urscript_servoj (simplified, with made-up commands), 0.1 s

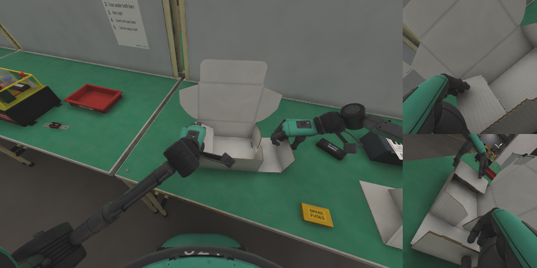R joints 52 73 -66 91 129 -55 -83, 446 -287 57, 5 20 -98, 24 95 20, 16, tips 16 18 106, 19 53 108, 6 44 74, -10 40 66, -21 39 59. L joints 19 21 -50 124 -13 -80 45, 429 8 81, 26 -2 -97, -95 16 -26, 96, tips 15 9 123, 21 -104 125, 4 -106 125, -12 -107 122, -28 -104 102. Torso joints 280. Base. Head 0 46. Camera 115 0 529, 63 0 -77, 0 -100 0
right: servoj([0.8994, 1.2826, -1.1584, 1.5952, 2.2580, -0.9527, -1.4541])
right: rq_move(214)
right: set_thumb([0.016, 0.018, 0.106])
right: set_index([0.019, 0.053, 0.108])
right: set_middle([0.006, 0.044, 0.074])
right: set_ring([-0.010, 0.040, 0.066])
right: set_little([-0.021, 0.039, 0.059])
left: servoj([0.3238, 0.3689, -0.8698, 2.1678, -0.2239, -1.3893, 0.7906])
left: rq_move(0)
left: set_thumb([0.015, 0.009, 0.123])
left: set_index([0.021, -0.104, 0.125])
left: set_middle([0.004, -0.106, 0.125])
left: set_ring([-0.012, -0.107, 0.122])
left: set_little([-0.028, -0.104, 0.102])
set_torso([0.280])
set_base([0.000, 0.000, 0.0000])
set_head([0.0011, 0.7989])

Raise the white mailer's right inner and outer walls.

right: servoj([0.9024, 1.2764, -1.1587, 1.5883, 2.2552, -0.9559, -1.4512])
right: rq_move(251)
right: set_thumb([0.017, 0.032, 0.103])
right: set_index([0.021, 0.043, 0.100])
right: set_middle([0.006, 0.044, 0.071])
right: set_ring([-0.010, 0.040, 0.064])
right: set_little([-0.021, 0.039, 0.057])
left: servoj([0.3247, 0.3625, -0.8544, 2.1358, -0.1633, -1.3982, 0.7799])
left: rq_move(1)
left: set_thumb([0.015, 0.007, 0.124])
left: set_index([0.021, -0.106, 0.125])
left: set_middle([0.004, -0.104, 0.126])
left: set_ring([-0.011, -0.085, 0.125])
set_base([0.000, 0.000, 0.0005])
set_head([0.0026, 0.7985])
